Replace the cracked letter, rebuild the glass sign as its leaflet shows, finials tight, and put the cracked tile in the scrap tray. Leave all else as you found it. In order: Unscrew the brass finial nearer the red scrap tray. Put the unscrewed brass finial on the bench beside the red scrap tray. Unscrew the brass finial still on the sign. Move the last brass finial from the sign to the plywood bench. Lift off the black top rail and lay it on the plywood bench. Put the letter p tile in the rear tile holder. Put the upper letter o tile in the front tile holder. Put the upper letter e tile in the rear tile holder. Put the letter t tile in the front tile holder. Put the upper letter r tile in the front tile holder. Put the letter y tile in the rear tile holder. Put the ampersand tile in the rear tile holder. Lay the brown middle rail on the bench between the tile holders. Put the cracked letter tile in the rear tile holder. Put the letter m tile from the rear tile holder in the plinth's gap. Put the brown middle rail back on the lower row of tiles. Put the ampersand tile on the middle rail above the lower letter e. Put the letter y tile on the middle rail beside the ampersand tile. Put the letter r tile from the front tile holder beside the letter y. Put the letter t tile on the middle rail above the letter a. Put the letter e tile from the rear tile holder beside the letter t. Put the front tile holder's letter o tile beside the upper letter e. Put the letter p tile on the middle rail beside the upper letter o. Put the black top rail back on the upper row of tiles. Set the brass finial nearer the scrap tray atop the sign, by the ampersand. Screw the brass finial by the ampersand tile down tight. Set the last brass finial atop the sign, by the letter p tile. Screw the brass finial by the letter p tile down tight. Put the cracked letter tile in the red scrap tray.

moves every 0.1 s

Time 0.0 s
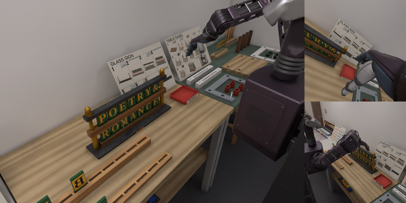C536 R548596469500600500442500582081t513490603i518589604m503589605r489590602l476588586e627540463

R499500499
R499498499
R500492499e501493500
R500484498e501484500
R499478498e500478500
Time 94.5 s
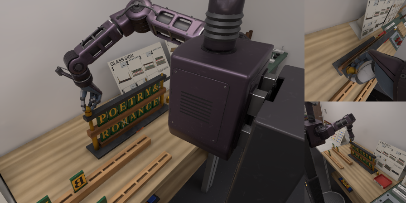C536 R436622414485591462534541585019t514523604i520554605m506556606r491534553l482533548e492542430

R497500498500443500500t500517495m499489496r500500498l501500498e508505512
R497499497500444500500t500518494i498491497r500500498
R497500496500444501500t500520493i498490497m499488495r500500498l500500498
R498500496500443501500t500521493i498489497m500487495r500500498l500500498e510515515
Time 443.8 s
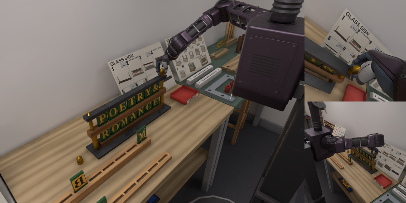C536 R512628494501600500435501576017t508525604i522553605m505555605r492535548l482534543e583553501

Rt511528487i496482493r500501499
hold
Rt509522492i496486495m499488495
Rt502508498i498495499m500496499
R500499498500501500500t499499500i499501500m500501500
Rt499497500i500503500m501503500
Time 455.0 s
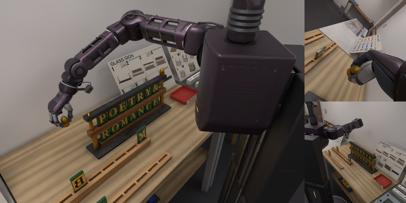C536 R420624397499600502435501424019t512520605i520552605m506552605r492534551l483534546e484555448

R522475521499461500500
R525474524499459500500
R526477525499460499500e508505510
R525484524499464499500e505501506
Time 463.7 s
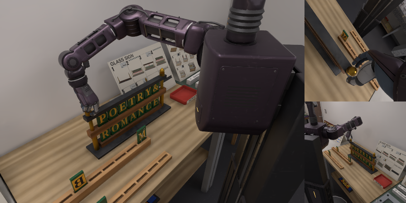C536 R437623413462591515584541465036t513515605i520564606m506564605r492534555l482533550e483550446

R502500502501440500500e497488492
R501499502501449500500
R501499500500471500500
hold
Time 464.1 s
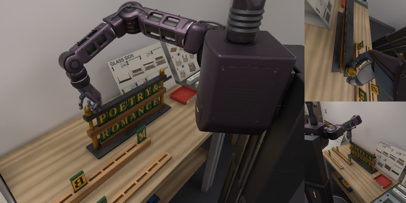C536 R437623413460591492590541517036t513515605i520564606m506564605r492534555l482533550e483547444

hold
hold
Rt500506500i500494500m500495500
hold
Rt500506500i500494500m500495500
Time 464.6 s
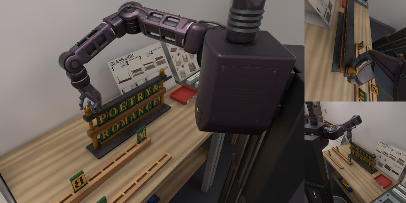C536 R437623413460591492590541517029t513519605i520560606m506560605r492534555l482533550e483547444

Rt500506500i500494500m500495500
Rt500501500i500494500m500495500
Ri500498500m500495500
R501500498500509500500t500500499m500494500
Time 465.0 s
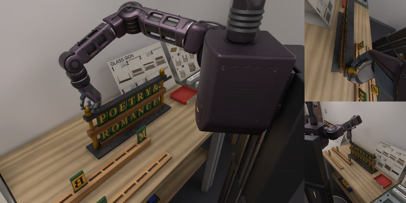C536 R437623413460591492590541517023t513520605i520556606m506556606r492534555l482533550e483547444

R500500497500530500500t500511497i499494498m500497498e499498498
R499500496501549500500t501519495i499491497m499494497r500500498l500500498
R499500495501558500500t503523493i499490497m499492495l501500498
R499500496500560500500t504523493i498491497m499489495r500500497e502499503
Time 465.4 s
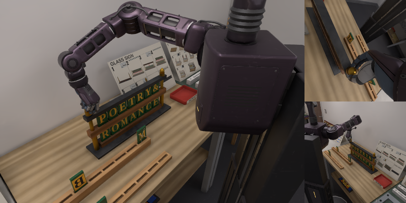C536 R437622413462591517584541465020t511522604i521553605m505556605r492534554l482533548e482547444

R498500497500560501500t505525492i498490497m500488495l501501498e503497504
R498501497500560501500r500500498l500500498
R498501498500560500500t505524492i498489497r500500498l500500498
R498501499500560500500r500500498l500500498e506502510
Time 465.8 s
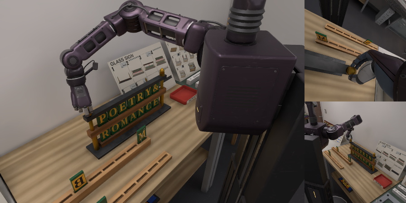C536 R436622412487591539529541414019t511523605i521553605m505556605r492533551l482533546e484546446

R498501500500560500500
R499501501500560500500t506524491r500500498l500500498e506502510
R499501501501559500500e507502510
R500501502501560500500
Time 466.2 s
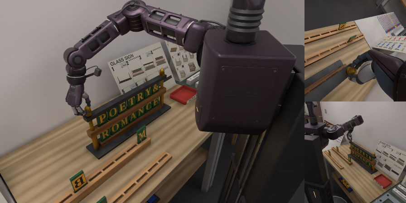C536 R436622412521591535455541421019t511523605i521553606m505556605r492533549l482533544e486547449

R501501502501560500500r499501499l500501499e505497506
R502501502501560500500e505502507
R502502502501559500500
R503502502501560499500t507523492m499486495r500501499l500501499
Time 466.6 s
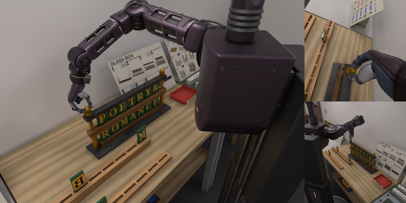C536 R435622413540591508411541481019t511523604i521553606m505556605r491534548l482534543e488546452

R504502502501560499500e500501500
R504502502501560499500
R505502501500560499500
R506502500500560499500
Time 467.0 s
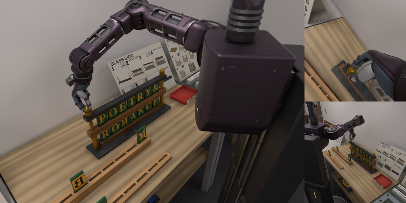C536 R436622414532591475426541554019t513523605i520554606m504556605r492535547l482535542e488545451

R506502499500560499500e494496491
R506502498500560498500i498488496m500488495r500501500e492493487
R506502497500561498500e492495487
R505502496500560499500e493498489
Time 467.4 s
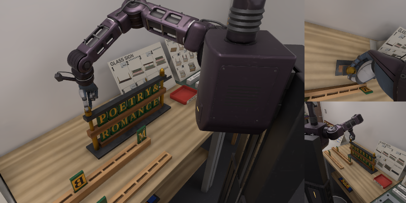C536 R436622414503591459492541591019t513523605i520554606m504556605r492536547l482535542e485543447

R505502496500560499500e493501490
R504502496500551499500e494499490
R502502496500530499500
hold
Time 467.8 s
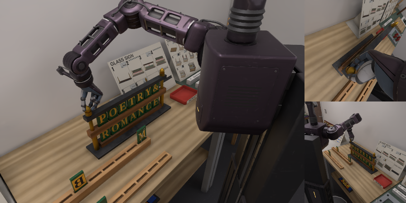C536 R437622414477591467550541576019t514523605i520554606m504555605r492536547l482535542e483542443

hold
Rt503523492
Rt502520494i498490497m500490496
Rt501509498i499496499m500496498
Rt500499500i500501500m500501500
Rt500497500i500503500m500503500
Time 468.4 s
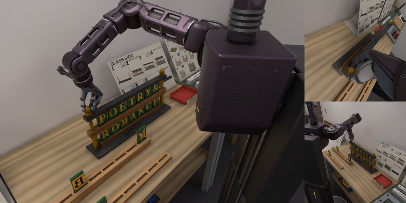C536 R437623414476591467551541576021t513521605i520554606m504556605r492536547l482535542e483542443

Rt500495500i500505500m500505500
Rt500492500i500511500m500510500r500500501l500499503
Rt500494500i499511500m501507500r500498505
Rm501503500l500498505
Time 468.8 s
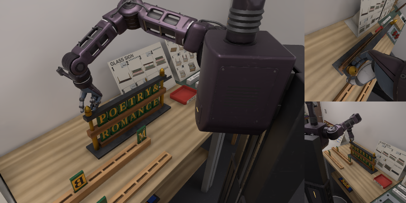C536 R436623413477591466551541576038t513515605i520565606m505565605r492534550l482534545e483543443

Rt499500500i500501500r500499503l500499502
Ri500498500r500500502l500500501
R501499499500499500500r500500502l501500501
R500499500500481500500
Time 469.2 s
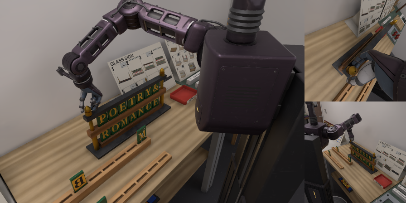C536 R436623413478591466549541577037t513515605i520564606m505564605r492534553l482533547e483543443

R499499500500458500500r500500502
R498499500500445500500r500500502l500500501e505497507
R498500499500441500500l500500501
R497499499500441500500l500500501
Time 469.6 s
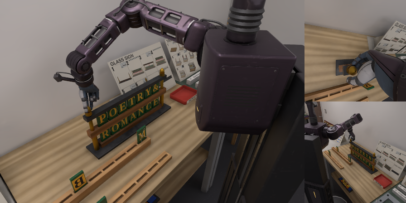C536 R436623413508591460482541589036t512515605i520564606m505564605r492534555l482533549e485542446

R497499497500440500500l500500502e506504510
R498500497500440500500e507508512
R499500496500440501500
R499499496500441501500
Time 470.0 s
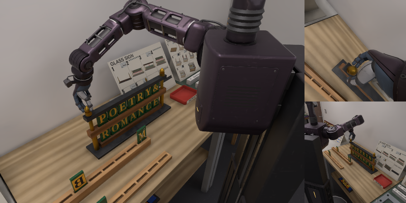C536 R436623413535591479421541546036t512515605i520564606m505564605r492534555l482533550e487545451

R500499496500440500500
R500499496500440500500
R501500495500440500500
R502500495500440500500e501508502
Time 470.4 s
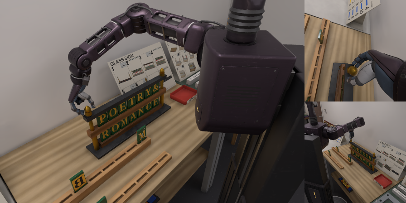C536 R436623413539591513414541472036t512515605i520564606m505564605r492534555l482533550e488550453

R503500496500441500500e499508500
R503499496500440500500e498511499
R504499497500440500500e496512497
R504499498500439500500e496510496
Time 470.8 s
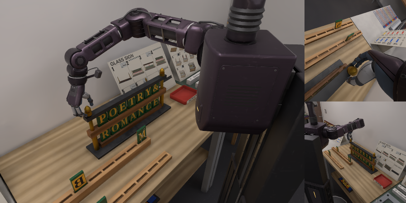C536 R436623413517591538463541417036t512515605i520564606m505564605r492534555l482533550e487553452

R504499498500440500500e496504494
R505500498500439500500e494502492
R505500499500440500500e494501492
R504499500500440500500e494494491
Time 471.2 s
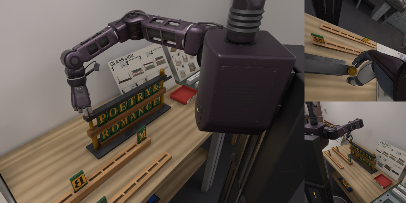C536 R437623413483591537539541417036t512515605i520564606m505564605r492534555l482533550e485555450

R503500501500440500500e493486488
R503499501500440500500e493482487
R503499502500440500500e495486490
R502499502500440500500e497487492
